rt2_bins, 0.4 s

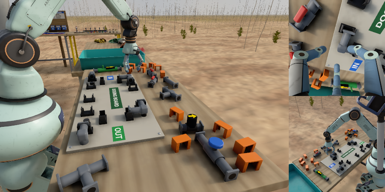R 472 153 909, -1 1 -100, -87 49 1, 64, tips 0 -40 146, 35 20 147, -35 20 147. Base. Camera 67 -740 1197, 44 79 -43, 87 -49 -1

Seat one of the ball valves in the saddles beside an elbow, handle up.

0 202 146 141 128 127 171 139 128 128 128 128 128 128 128 128 128 128 128 128
